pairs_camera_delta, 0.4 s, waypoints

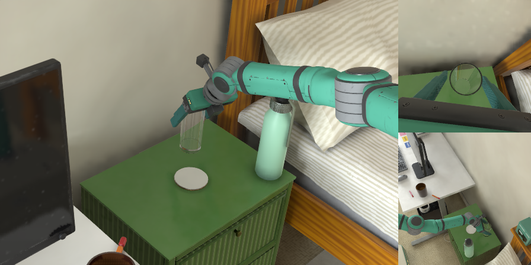R -21 -41 1809, -35 34 87, 87 -23 44, 93. Camera 1139, 9 -80 -59

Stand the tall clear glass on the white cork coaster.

position x=+0 y=+0 z=+1 rotation rx=+0.2 ry=+0.1 rz=+0.0 grip=-35
